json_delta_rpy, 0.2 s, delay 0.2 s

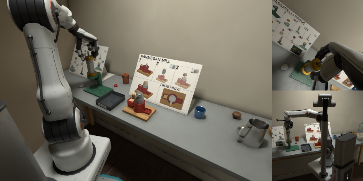R 614 189 1083, -3 -1 -100, 92 -40 -2, 65, tips 22 23 177, 34 109 178, 9 110 178, -14 58 89, -30 55 83. Base. Camera -266 -343 1388, 84 20 -51, 22 -98 -1

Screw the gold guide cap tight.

{"arm": {"position": {"x": -0.2, "y": -0.9, "z": 0.0}, "rotation": {"roll": 0.1, "pitch": 0.1, "yaw": 12.4}, "grip": 0.48, "ring": {"ring_x": 0.0, "ring_y": -0.1, "ring_z": 1.6}}}
